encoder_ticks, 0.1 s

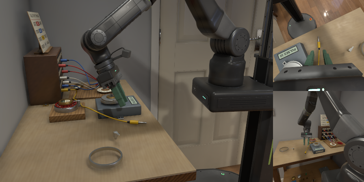R joints -24 54 72 15 75 -150, 517 198 85, -41 9 -91, 21 98 0, 30. Torso joints 484. Base. Camera 529 975 363, -7 -95 -30, -100 8 -1
1772,2667,2864,2217,2898,337,30,484,0,0,2048

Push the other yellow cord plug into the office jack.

1764,2684,2886,2225,2861,329,30,484,0,0,2048
